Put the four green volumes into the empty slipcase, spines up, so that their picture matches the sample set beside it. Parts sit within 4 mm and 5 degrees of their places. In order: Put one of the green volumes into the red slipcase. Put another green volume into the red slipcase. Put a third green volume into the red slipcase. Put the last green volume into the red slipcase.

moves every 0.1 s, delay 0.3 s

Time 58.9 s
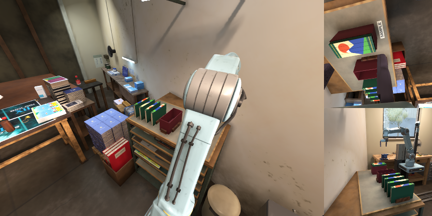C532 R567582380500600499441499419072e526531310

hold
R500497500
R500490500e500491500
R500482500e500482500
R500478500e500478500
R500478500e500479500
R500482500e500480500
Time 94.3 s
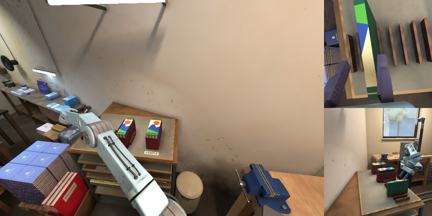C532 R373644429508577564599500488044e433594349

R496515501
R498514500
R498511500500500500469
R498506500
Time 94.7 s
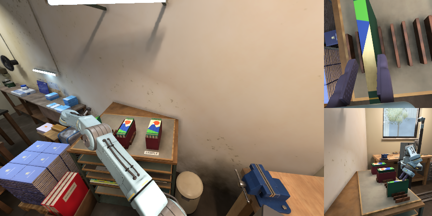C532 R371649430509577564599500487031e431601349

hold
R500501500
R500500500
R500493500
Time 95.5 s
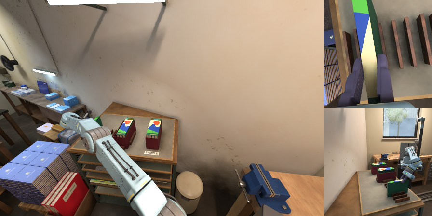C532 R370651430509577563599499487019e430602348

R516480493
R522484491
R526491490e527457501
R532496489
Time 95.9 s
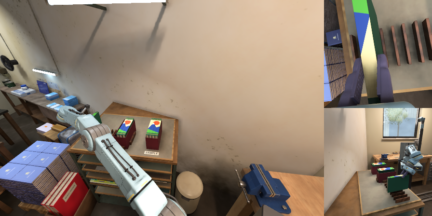C532 R373640429509577563599500487019e434591347

R538498488
R542498486
R547499485500501500500
R550499484
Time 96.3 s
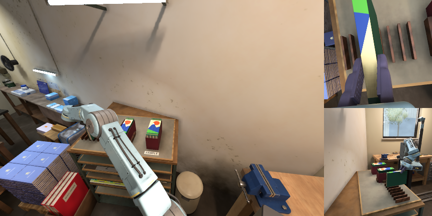C532 R385637424508577564599500487019e446572347

R546503485
R536514489
R523524493e508499503
R509530496e499508508
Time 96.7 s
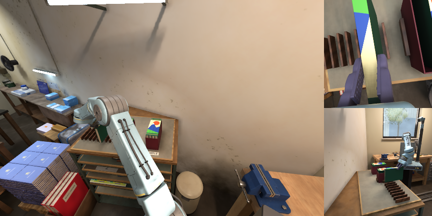C532 R406637417508576564599500487019e460557342

R502527498e492511508
R500520499500500500500e492509505
R500512500500500500513
R500505500
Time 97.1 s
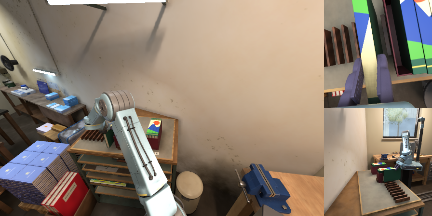C532 R414647415509577564599500487019e460559345

hold
R500501500
R501501502499500500500
R504500507497500500500
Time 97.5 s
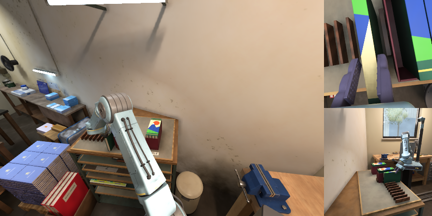C532 R414652415509577564599500487033e459560346

R507499513494500501500
R506500516486500502500e523511524
R502500517480500503500e531521535
R502500518477500503500e529528537
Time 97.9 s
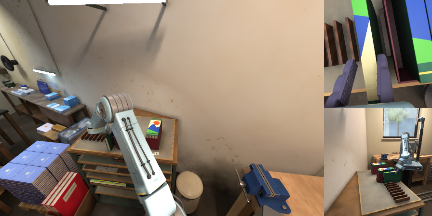C532 R415652417509579561599500487033e461561348

R502499518475500503500
R502499515477500503500
R501500510483500503500
R500500505491499502500
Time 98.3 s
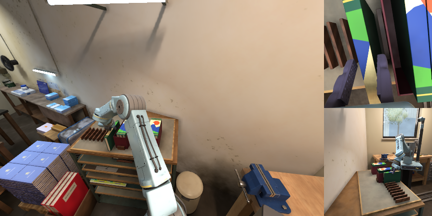C532 R416652424505594535599499486033e472572363

R500500502497499501500
hold
hold
hold
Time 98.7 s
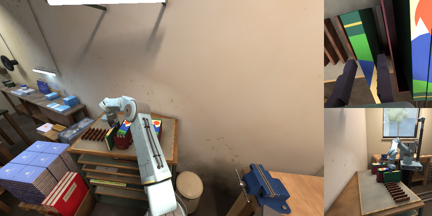C532 R417652428502599514599500487033e473580367

R498500499500500499500
R497500499501500499467
R497501499
hold
R500500500
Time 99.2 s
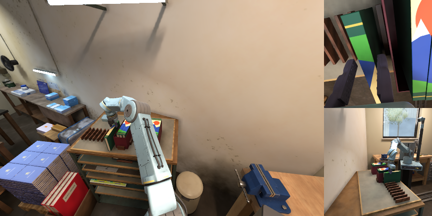C532 R416651428502599514599500487033e472580367

hold
hold
R500498500
R500487500
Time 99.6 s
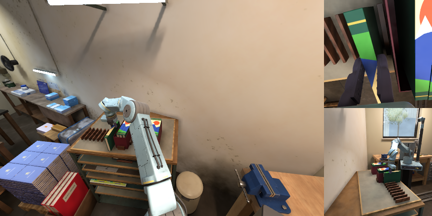C532 R416652428502599514599500487020e472580367

R500473500
R499459499
R499449500
R499444500
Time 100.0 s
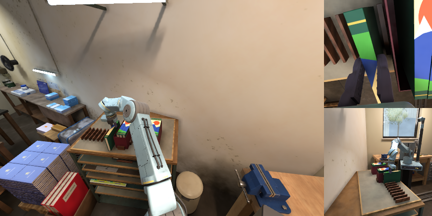C532 R416648428503599515599499487019e472577366

R500446499500503500500
R500456497500516500500
R502467494500530500500
R502482492501539500500
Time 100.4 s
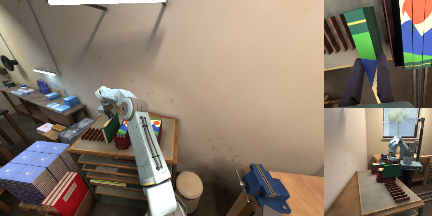C532 R416627428502599514599500486019e469571361

R503494491501543500500e494499496
R503499490500544500500e495501498
R503500491500544501500
R501499490500545501500
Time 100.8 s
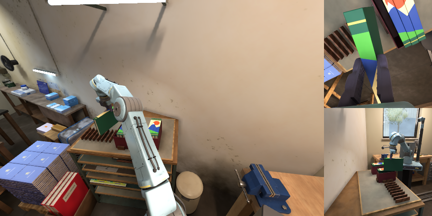C532 R417615425509599513581500441019e465569357

R500499491500544500500
R498499492500544500500
R497499493500544500500
R495499494500544501500
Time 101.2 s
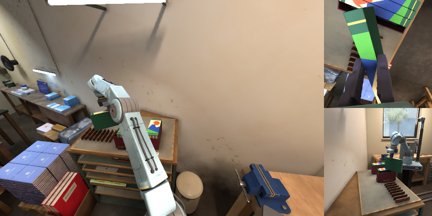C532 R417615421514599504526501403019e461571356

R493500494500544501500
R492500495500543500500
R491499496501545500500
R490500497501545500500
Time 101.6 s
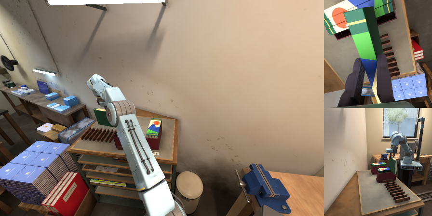C532 R416615418514599494458501409019e457575357

R489499497500544500500
R488499497500542500500
R490500498500539501500
R493499498501531501500
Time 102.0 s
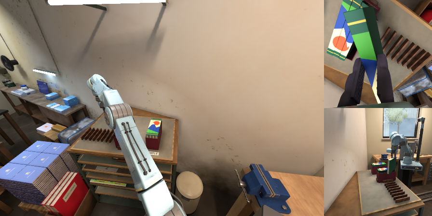C532 R411616416508599487410501456019e454580358

R496498499501521500500
R497498500500511500500
hold
hold
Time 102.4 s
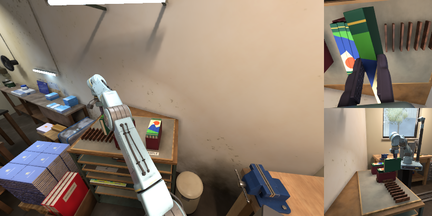C532 R407616415500599485400501507019e454579357

R501498500501500499500
hold
R500499500
R501499500
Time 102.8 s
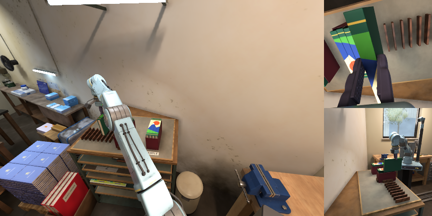C532 R407616415499599485401501514019e454579358

R506501502501500500500
R512503505503500500500e516486501
R519505508504500500500e521482502
R523506510503499500500e520483500
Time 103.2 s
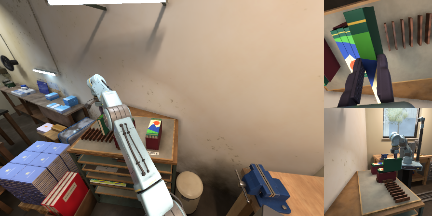C532 R408616416500599486401502514019e455578357

R522506509503500500500
R519506507503500500500
R516504503
R512503500
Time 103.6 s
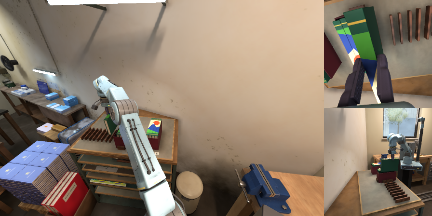C532 R417620420499600491401501513019e463571358

R507504500
R502506500
R500507498501500499500
R500506495
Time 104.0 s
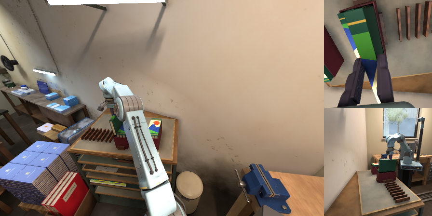C532 R422622421499600492401500513019e468567357

R500505497500500499500
R501507501498500500500
R501512504497500500500
R500515505497500500500
